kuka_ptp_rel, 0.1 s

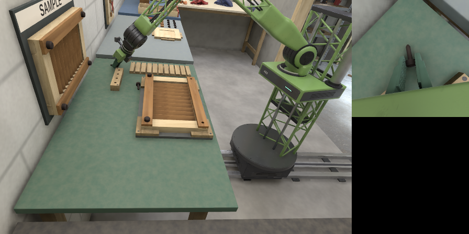R joints 10 55 85 -63 21 -90, 1067 -261 6, 41 -40 -82, -70 -72 0, 20. Torso joints 608. Base. Camera 1161 936 564, -31 -74 -60, -94 31 11

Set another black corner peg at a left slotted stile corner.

PTP_REL {A1 -0.20, A2 -1.03, A3 0.87, A4 0.19, A5 0.16, A6 -0.05}
GRIP(0.0)
